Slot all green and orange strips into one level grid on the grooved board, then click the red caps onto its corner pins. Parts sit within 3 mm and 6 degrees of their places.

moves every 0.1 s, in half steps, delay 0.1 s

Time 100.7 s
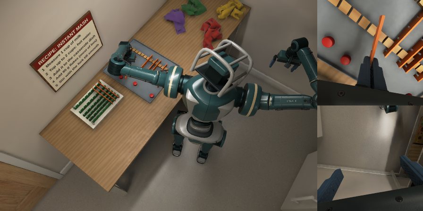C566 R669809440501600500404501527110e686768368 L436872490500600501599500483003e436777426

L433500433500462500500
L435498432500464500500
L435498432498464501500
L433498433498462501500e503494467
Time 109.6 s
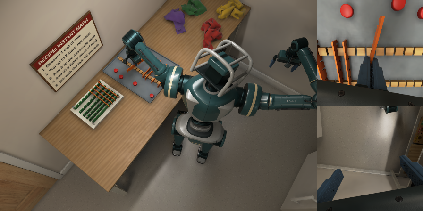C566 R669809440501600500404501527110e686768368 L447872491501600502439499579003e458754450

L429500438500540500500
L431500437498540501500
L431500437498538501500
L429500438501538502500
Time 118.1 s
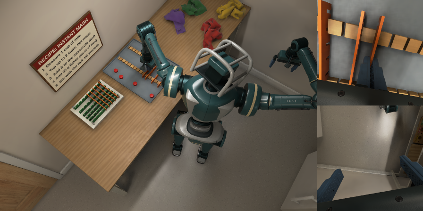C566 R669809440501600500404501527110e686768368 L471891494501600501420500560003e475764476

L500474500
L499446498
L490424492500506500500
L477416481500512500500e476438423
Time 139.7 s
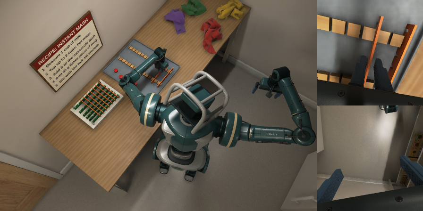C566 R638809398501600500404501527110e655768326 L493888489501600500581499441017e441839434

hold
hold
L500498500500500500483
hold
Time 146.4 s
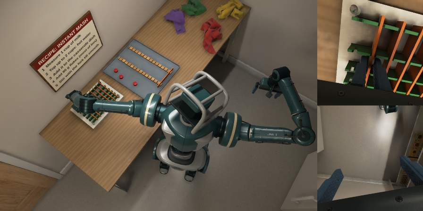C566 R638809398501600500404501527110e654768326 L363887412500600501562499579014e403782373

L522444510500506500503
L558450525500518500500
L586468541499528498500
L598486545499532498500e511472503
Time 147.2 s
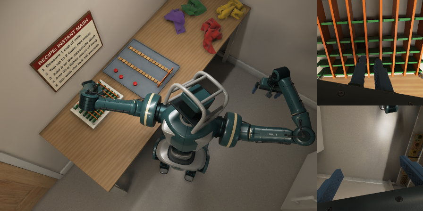C566 R638809398501600500404501527110e654768326 L390876424500600501583499556017e408769373

L602502547499532498500
L602502547499532498500
L602500547502534499500
L604500546502534499500
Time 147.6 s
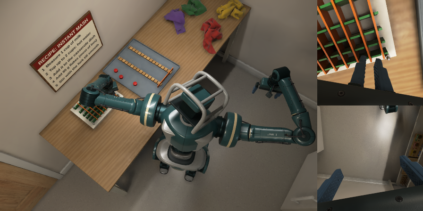C566 R638809398501600500404501527110e654768326 L413876435500600500594500534017e407770380

L604502546499534498500
L604502546499534498500
L602502547502532499500
L602500547502532499500
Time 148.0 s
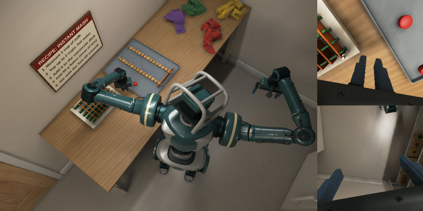C566 R638809398501600500404501527110e654768326 L435876444501600500600499508017e405779390

L605500548500534500500
L604502546500534500500
L602502547502534499500e539656570
L602502547500534500500e560634578
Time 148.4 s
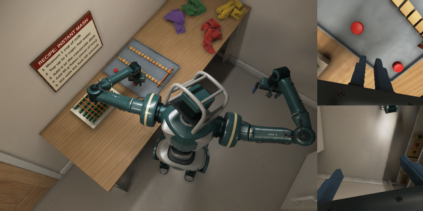C566 R638809398501600500404501527110e654768326 L458876455501600501599500483017e405807402

L607500547500534500500e577610582
L607500547500534500500
L603504545500534500500
L602510543502532499500
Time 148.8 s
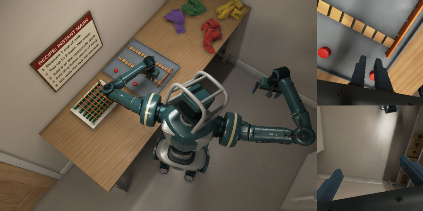C566 R638809398501600500404501527110e654768326 L480875465501600500591499459017e420832419

L586522536502526499500
L558534525500518500500
L529532513500510500500
L509516504502504499500
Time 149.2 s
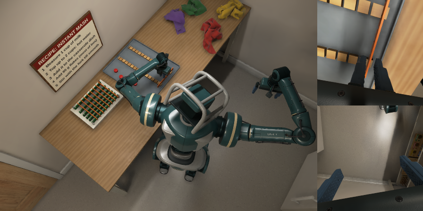C566 R638809398501600500404501527110e655768326 L498880473501600500582500442017e437840430

hold
L500500500
hold
L500512500
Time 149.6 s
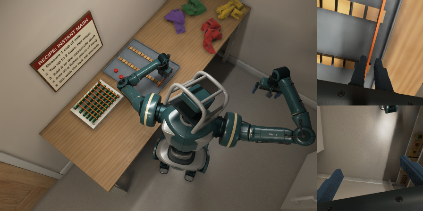C566 R638809398501600500404501527110e655768326 L499882473501600501581500441017e438840431

L500530500
L499542498498500501500
L499540498
L500530500
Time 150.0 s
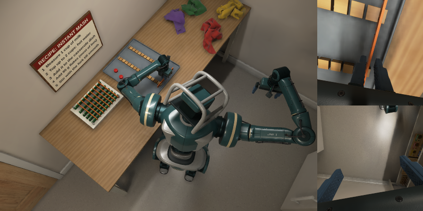C566 R638809398501600500404501527110e655768326 L499887473501600500581500441017e438842430

hold
hold
L500500500500500500483
hold
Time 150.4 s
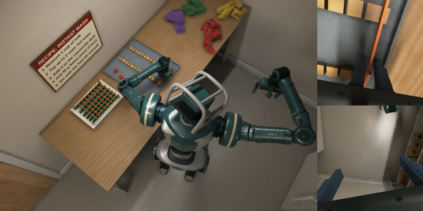C566 R638809398501600500404501527110e655768326 L499891473500600500581500441017e438843429

hold
hold
L500496500
L500472500
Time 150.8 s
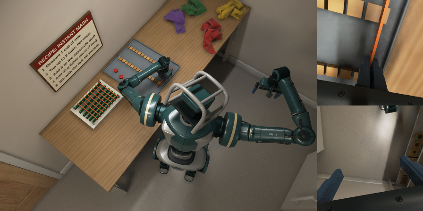C566 R638809398501600500404501527110e655768326 L499891473500600500581500441003e438843429

L497446499
L488422496500504500500
L472414489500510500500e465452505
L445434475500518500500e441446485
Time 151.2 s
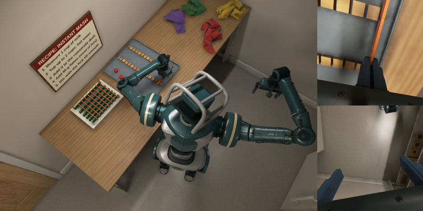C566 R638809398501600500404501527110e655768326 L498881473500600500580500440003e437840430

L419464461500526500500e422450457
L408486454497530499500e414450438
L403496454497532499500
L403500454500532500500
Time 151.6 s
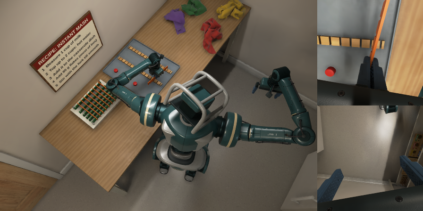C566 R638809398501600500404501527110e655768326 L482871465501600501568500427003e421828423

L403500454500530500500
L403498454500530500500
L403498454500532500500
L403498454500532500500
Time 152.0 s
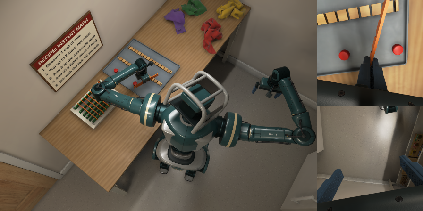C566 R638809398501600500404501527110e655768326 L462871455500600501549500413003e406809405

L403498454500530500500
L403498454500530500500e502402428
L403500454500532500500
L402500455500532500500
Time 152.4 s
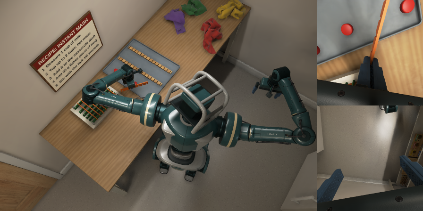C566 R638809398501600500404501527110e655768326 L441871445500600501528501404003e403784388

L403498454498532501500
L403498454498532501500
L403500454500532500500
L403500454500532500500
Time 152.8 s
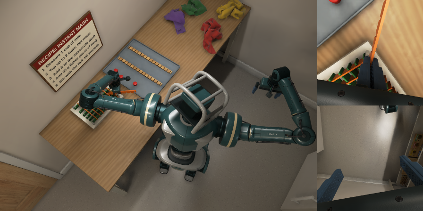C566 R638809398501600500404501527110e655768326 L420871436500600501504501400003e406772376

L403498454500532500500e505498455
L403498454498532501500
L405500453498534501500
L405500453500534500500
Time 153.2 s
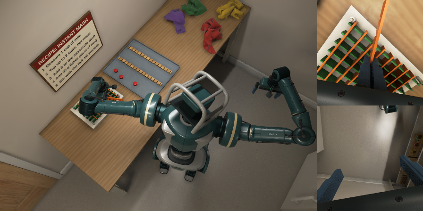C566 R638809398501600500404501527110e655768326 L399871426501600501481501402003e407771366

L403500454500532500500
L403500454500532500500
L404500456500532500500
L406502455498532501500
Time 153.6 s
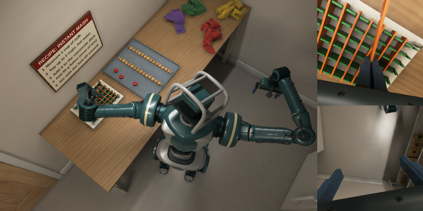C566 R638809398501600500404501527110e655768326 L378871416501600501458502409003e407774360

L413508458498530501500
L436522469501522502500
L461530482501514502500
L484522493
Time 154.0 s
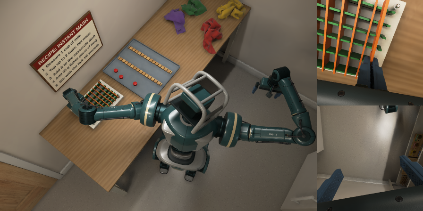C566 R638809398501600500404501527110e655768326 L360874407501600501441502419003e405781359

hold
hold
hold
L498510501501500502500
